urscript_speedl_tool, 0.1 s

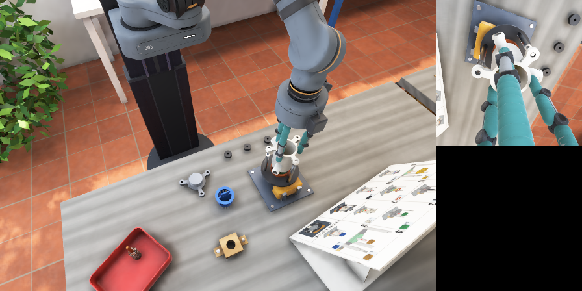R 157 573 397, 0 100 0, -99 0 12, 56. Base. Camera 1581, -3 81 58, 100 4 0

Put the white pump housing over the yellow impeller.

speedl(in_tool([0.000, 0.001, 0.084, 0.00, 0.00, 0.00]), a=5)
rq_move(159)
set_base([0.000, 0.000, 0.00])
